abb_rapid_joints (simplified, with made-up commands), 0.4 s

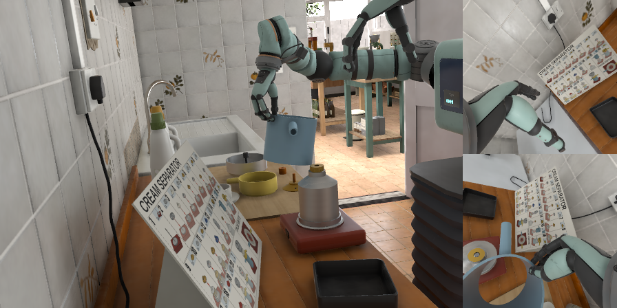R joints 85 36 -49 78 115 -115 62, 529 -69 310, -25 -15 -96, 81 50 -29, 0, tips 13 31 105, 20 44 104, 4 43 105. L joints 78 93 -38 100 127 -108 64, 444 380 451, 0 0 -100, -100 0 0, 81, tips 13 10 103, 18 -89 104, 3 -90 105. Torso joints 377. Base. Camera 747 1065 502, -9 -97 -23, -99 12 -10
T_ROB_R: MoveAbsJ [85.3,36.2,-49.2,77.7,114.7,-115.1,61.7], v10, fine, tool0;
T_ROB_R: g_MoveTo 0.1;
T_ROB_R: Set_thumb [13.4,31.0,104.6];
T_ROB_R: Set_index [19.9,43.9,104.3];
T_ROB_R: Set_middle [4.0,43.4,105.4];
T_ROB_L: MoveAbsJ [78.1,93.2,-38.3,100.5,126.5,-107.5,64.3], v10, fine, tool0;
T_ROB_L: g_MoveTo 80.6;
T_ROB_L: Set_thumb [12.7,10.3,103.3];
T_ROB_L: Set_index [17.8,-89.0,104.3];
T_ROB_L: Set_middle [3.4,-89.5,105.3];
Set_torso [376.8];
Set_base [0.0,0.0,0.0];

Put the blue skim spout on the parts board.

T_ROB_R: MoveAbsJ [74.5,39.6,-45.1,75.9,106.1,-110.8,51.8], v300, fine, tool0;
T_ROB_R: g_MoveTo 0.6;
T_ROB_R: Set_thumb [10.4,45.1,99.6];
T_ROB_R: Set_index [18.5,40.1,103.0];
T_ROB_R: Set_middle [4.2,36.4,101.2];
T_ROB_L: MoveAbsJ [77.7,93.4,-38.3,100.7,126.3,-107.1,64.0], v10, fine, tool0;
Set_torso [378.5];
Set_base [0.0,0.1,0.0];
